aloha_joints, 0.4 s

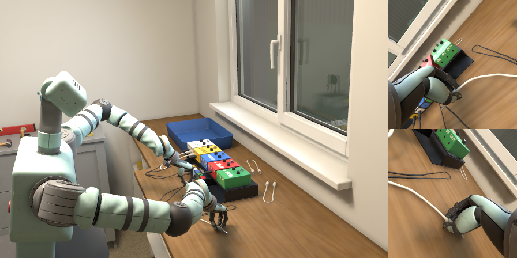R joints 80 19 -73 69 59 -67 75, 606 59 13, 0 0 -100, 94 35 0, 7, tips 13 28 104, 20 46 105, 5 49 105. L joints 98 81 -109 104 66 -41 80, 572 334 81, 0 0 -100, -100 -1 0, 7, tips 13 -30 104, 20 -48 105, 5 -50 106. Torso joints 187. Base. Camera 138 -1240 804, 28 92 -29, 95 -31 -5
[1.703, 1.415, -1.894, 1.818, 1.156, -0.713, 1.388, 0.08, 0.013, -0.030, 0.104, 0.020, -0.048, 0.105, 0.005, -0.050, 0.106, 1.398, 0.339, -1.273, 1.212, 1.037, -1.174, 1.310, 0.09, 0.013, 0.028, 0.104, 0.020, 0.046, 0.105, 0.005, 0.049, 0.105, 0.187, 0.000, 0.000, 0.000]

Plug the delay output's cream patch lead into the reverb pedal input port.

[1.767, 1.459, -1.889, 1.853, 1.253, -0.750, 1.310, 0.00, 0.015, -0.048, 0.097, 0.018, -0.040, 0.102, 0.004, -0.041, 0.101, 1.474, 0.403, -1.211, 1.325, 1.163, -1.314, 1.333, 0.00, 0.015, 0.047, 0.097, 0.018, 0.038, 0.102, 0.004, 0.040, 0.101, 0.187, 0.000, 0.000, 0.000]
